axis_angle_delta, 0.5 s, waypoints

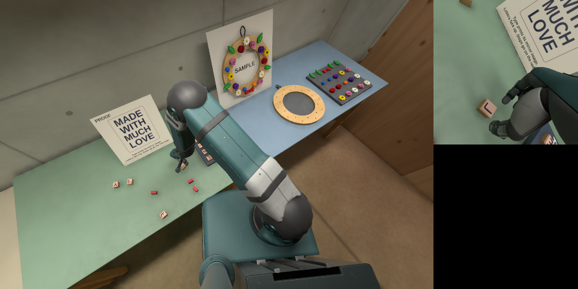R 405 315 58, -7 -23 -97, 61 76 -23, 21, tips 15 22 124, 15 73 126, 6 44 74. Base. Camera 5 169 945, 48 -4 -87, -8 -100 0

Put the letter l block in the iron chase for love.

position: -0.4 0.6 -1.1; rotation: 0.37 0.46 0.81 0.6; gripper: 2.1; thumb: 0.0 0.0 0.0; index: 0.0 0.0 0.0; middle: 0.0 0.0 0.0
base: 0.0 0.0 0.0
